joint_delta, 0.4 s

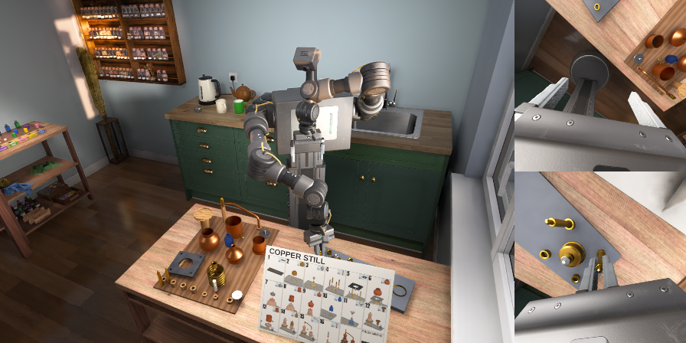R joints 85 5 -108 72 -66 -5 -43, 590 -57 90, 13 4 -99, 34 -94 0, 11. L joints 127 -8 -88 115 -69 31 -140, 310 -62 386, 0 0 -100, 0 -100 0, 110. Torso joints 789. Base. Camera 1572 -279 1079, -86 0 -51, 4 100 -7

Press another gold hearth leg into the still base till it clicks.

R477489488462520500477490 L498502496496500500493500 B500500500
